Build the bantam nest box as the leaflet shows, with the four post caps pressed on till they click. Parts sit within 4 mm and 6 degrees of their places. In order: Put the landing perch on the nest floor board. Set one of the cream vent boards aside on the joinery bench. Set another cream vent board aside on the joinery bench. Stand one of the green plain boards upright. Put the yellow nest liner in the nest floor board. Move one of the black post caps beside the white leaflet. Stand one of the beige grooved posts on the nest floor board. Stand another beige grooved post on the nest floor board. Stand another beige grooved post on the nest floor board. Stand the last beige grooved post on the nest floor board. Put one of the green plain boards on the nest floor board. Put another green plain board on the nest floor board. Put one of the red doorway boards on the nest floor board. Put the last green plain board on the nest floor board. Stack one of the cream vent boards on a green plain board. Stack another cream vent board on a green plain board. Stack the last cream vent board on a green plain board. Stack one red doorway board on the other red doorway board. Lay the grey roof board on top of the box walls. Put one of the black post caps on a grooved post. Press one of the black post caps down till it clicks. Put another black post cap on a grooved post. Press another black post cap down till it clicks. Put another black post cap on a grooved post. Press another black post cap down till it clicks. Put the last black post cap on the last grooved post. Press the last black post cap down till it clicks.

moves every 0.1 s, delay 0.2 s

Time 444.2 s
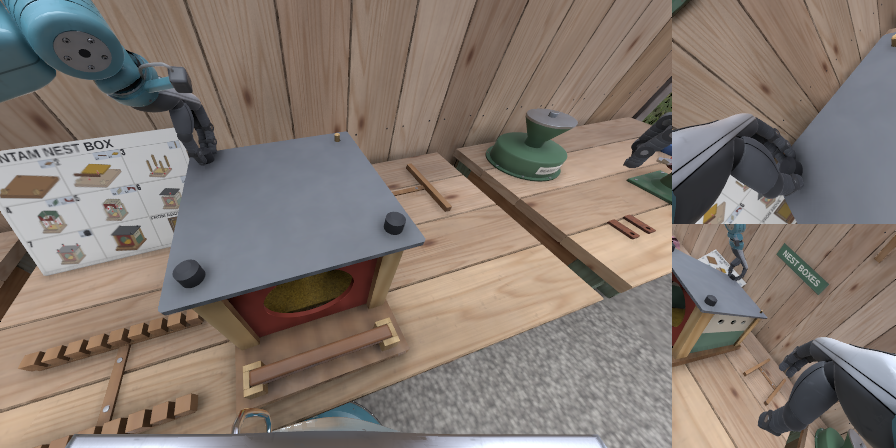C547 R603539304485597521445474579065t515507624i523587625m506587625e635520209 L440557349503600499510498400023t515476625i524439626m507436626e387520276 E500548

Li499505499
L500499500
L500498500m500505498
L500496500t500490498i499505498
L500495500
L500495500
Lt501488497i499505498m500506498
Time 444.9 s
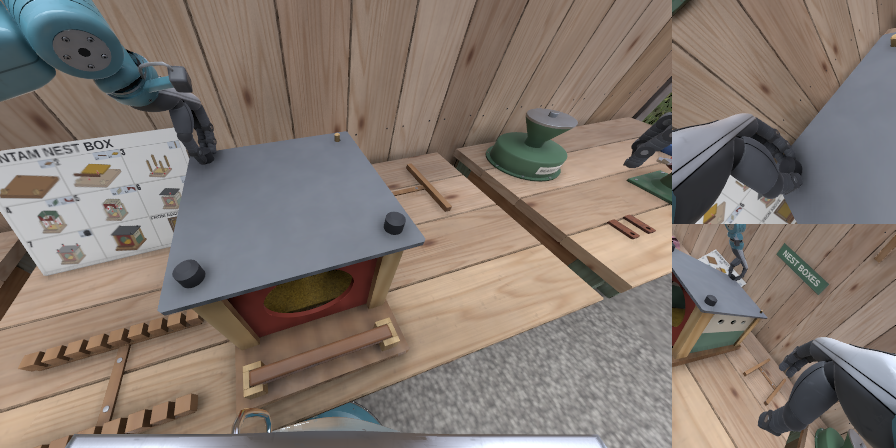C547 R603539304485597521445474579065t515507624i523587625m506587625e635520209 L440556349503600498510498400021t515474624i524439626m506437625e387520276 E500548

Lt501486497i499506498m500507498
hold
Lm500507497
L500499500t502475492i498512496m499513494
L500501500t504461482i497520492m499520490
L500503499t506455477i496523490m499523488
L500503499t506454476i495523490m498524487
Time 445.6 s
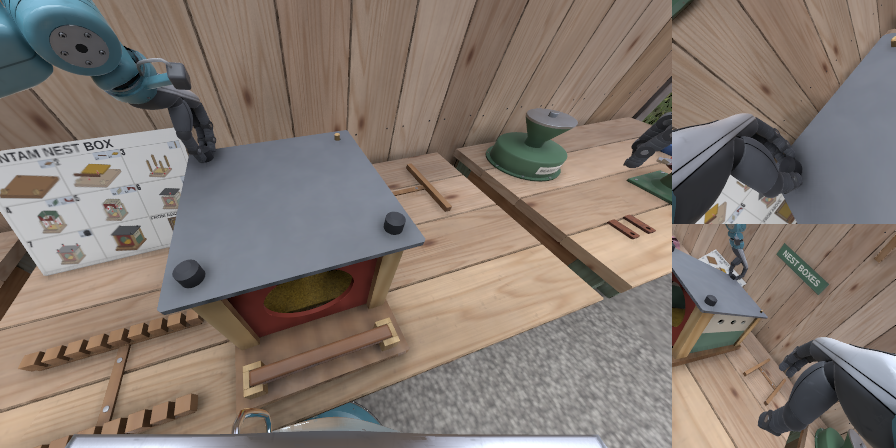C547 R603539304485597521445474579065t515507624i523587625m506587625e635520209 L440556349503600499510498400020t515473624i524439625m506437626e387520276 E500548

L500502500t502476492i496511496m500513495
Lt501502500i499498500m502502499
Lt501502500i500497500m501499500
Lt500502500i500497500m501499500
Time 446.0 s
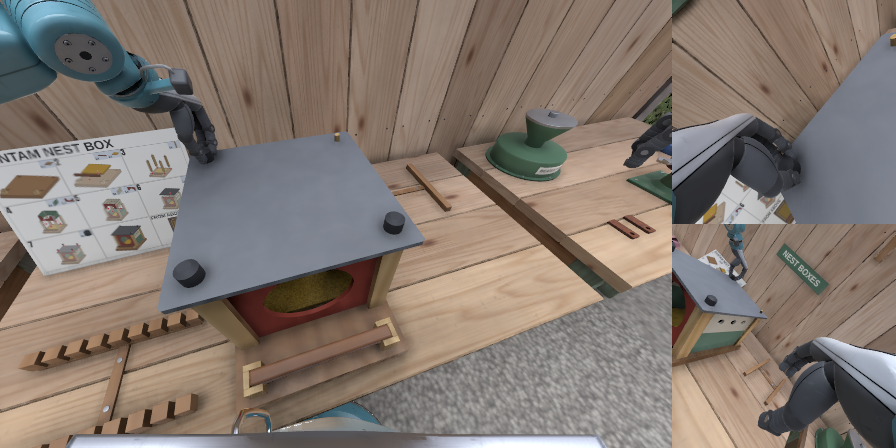C547 R603539304485597521445474579065t515507624i523587625m506587625e635520209 L440557349503600499510499400016t514471624i525442625m505437626e387521276 E500548

Lt500502500i500497500m501498500
Lt500502500i500497500m501497500
Lt500507500i499489500m501491499
Lt500506500i499491500
